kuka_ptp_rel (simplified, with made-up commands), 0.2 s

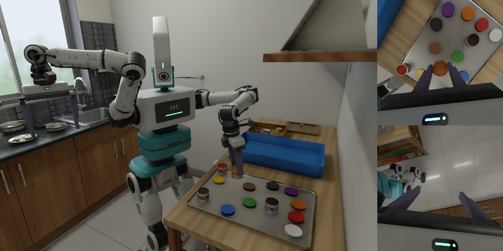R joints 136 -4 65 107 38 97 63, 139 -507 359, 0 0 -100, 0 -100 0, 128. L joints 101 19 -97 90 -87 94 -44, 485 85 123, 8 16 -98, 91 -42 1, 49. Torso joints 332. Base. Camera 1034 -586 614, -76 57 -32, 61 79 -3

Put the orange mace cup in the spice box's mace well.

R: PTP_REL {A1 0.00, A2 0.17, A3 0.09, A4 -0.08, A5 0.07, A6 -0.05, A7 0.01}
L: PTP_REL {A1 1.10, A2 7.89, A3 0.41, A4 7.98, A5 0.81, A6 1.16, A7 2.67}
L: GRIP(43.0)
